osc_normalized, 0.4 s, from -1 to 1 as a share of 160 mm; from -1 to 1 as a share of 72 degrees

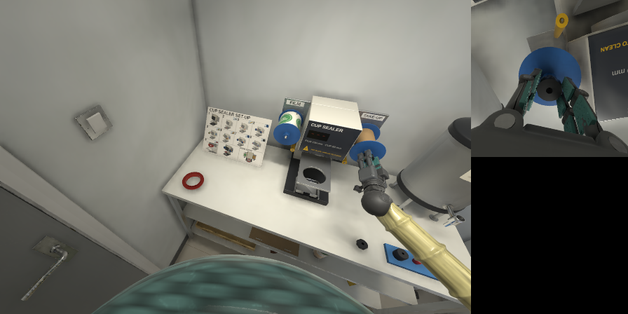R 688 -527 300, 95 -31 -1, 26 80 54, 40. Base. Camera 130 5 841, 70 5 -72, 7 -100 0

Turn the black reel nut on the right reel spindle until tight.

[-0.001, 0.003, -0.006, 0.507, -0.169, -0.008, 0.39, 0.000, 0.000, 0.000]
